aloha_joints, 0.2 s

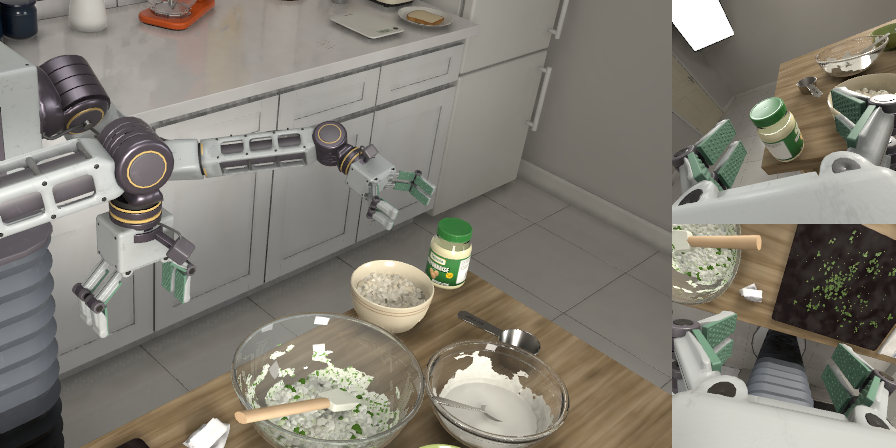R joints 101 11 -83 87 -80 100 -102, 499 92 303, 0 0 -100, 0 -100 0, 112. L joints -30 33 65 90 104 -51 113, 369 822 146, 97 11 -24, 10 -99 -7, 112. Torso joints 434. Camera 1308 -429 1050, -57 63 -53, 69 72 11
[-0.530, 0.574, 1.126, 1.566, 1.810, -0.883, 1.978, 1.00, 1.755, 0.186, -1.440, 1.526, -1.396, 1.739, -1.773, 1.00, 0.434]

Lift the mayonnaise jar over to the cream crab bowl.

[-0.547, 0.545, 1.154, 1.562, 1.802, -0.866, 2.020, 1.00, 1.755, 0.186, -1.440, 1.526, -1.396, 1.739, -1.773, 1.00, 0.434]
